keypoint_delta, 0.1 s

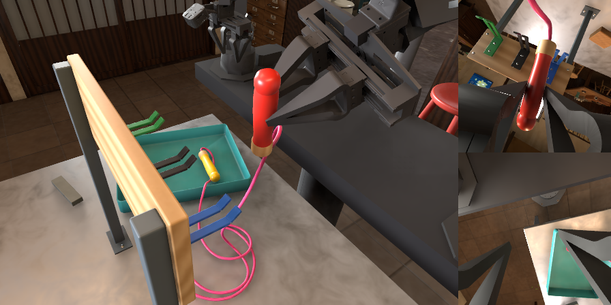R 9 343 824, 7 100 4, 56 0 -83, 66. L 45 166 271, -84 47 -26, 40 23 -89, 22. Camera 1373, 2 64 77, 100 -2 0

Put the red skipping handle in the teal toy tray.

R500500500500500500500500500 L496512529507514508510513487
